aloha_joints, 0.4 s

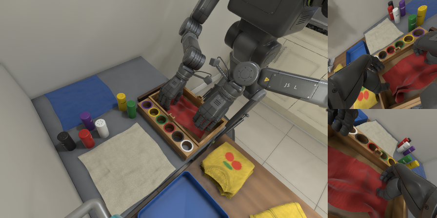R joints 27 5 -56 89 -1 -75 49, 436 45 25, -2 0 -100, 99 17 -2, 27, tips 15 26 124, 21 68 125, 4 68 125, -13 69 122, -28 71 109. L joints 57 56 -85 118 36 -68 85, 401 201 100, -14 -15 -98, -97 -17 17, 46, tips 15 -16 124, 21 -77 126, 4 -77 126, -12 -78 122, -28 -79 109. Torso joints 397. Base. Camera 755 425 608, -37 -50 -78, -86 50 8
[0.999, 0.973, -1.481, 2.067, 0.635, -1.193, 1.480, 0.48, 0.015, -0.016, 0.124, 0.021, -0.077, 0.126, 0.004, -0.077, 0.126, -0.012, -0.078, 0.122, -0.028, -0.079, 0.109, 0.464, 0.090, -0.982, 1.552, -0.026, -1.305, 0.848, 0.28, 0.015, 0.026, 0.124, 0.021, 0.068, 0.125, 0.004, 0.068, 0.125, -0.013, 0.069, 0.122, -0.028, 0.071, 0.109, 0.397, 0.000, 0.000, 0.000]

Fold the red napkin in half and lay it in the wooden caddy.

[0.999, 0.973, -1.481, 2.066, 0.636, -1.193, 1.480, 0.48, 0.015, -0.016, 0.124, 0.021, -0.077, 0.126, 0.004, -0.077, 0.126, -0.012, -0.077, 0.122, -0.028, -0.079, 0.109, 0.465, 0.089, -0.982, 1.550, -0.025, -1.305, 0.847, 0.28, 0.015, 0.026, 0.124, 0.021, 0.068, 0.126, 0.004, 0.067, 0.125, -0.013, 0.069, 0.122, -0.028, 0.071, 0.109, 0.397, 0.000, 0.000, 0.000]
